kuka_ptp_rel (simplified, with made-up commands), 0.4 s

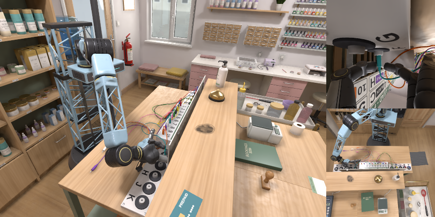R joints 27 74 -5 63 66 84 135, 851 -182 56, 23 87 -44, -96 29 6, 15, tips 0 -21 158, 30 118 163, 0 18 160, -30 122 159. Torso joints 592. Camera 1168 -726 682, -46 72 -52, 83 56 4

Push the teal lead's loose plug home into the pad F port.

PTP_REL {A1 0.17, A2 -0.01, A3 -0.04, A4 -0.23, A5 -0.12, A6 0.23, A7 0.14}
GRIP(17.5)
SET_index({index_x 0.0, index_y 2.6, index_z -1.9})
SET_middle({middle_x 0.0, middle_y -1.0, middle_z -0.1})
